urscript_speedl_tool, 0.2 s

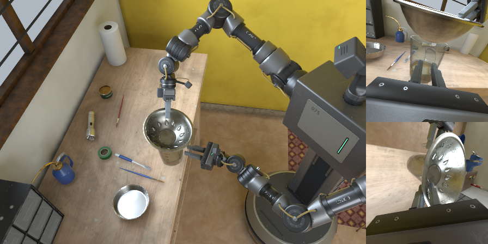R -122 1015 797, -8 79 -60, 19 -58 -79, 12. L -39 1125 686, -93 6 36, 36 0 93, 22. Camera 2104, -4 80 60, 100 6 0

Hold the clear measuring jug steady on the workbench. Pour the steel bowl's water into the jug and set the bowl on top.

speedl(in_tool([0.012, -0.014, 0.025, -0.32, 0.38, 0.32]), a=5) # right
rq_move(255) # right
speedl(in_tool([0.000, 0.000, 0.000, 0.00, 0.00, 0.00]), a=5) # left
rq_move(255) # left
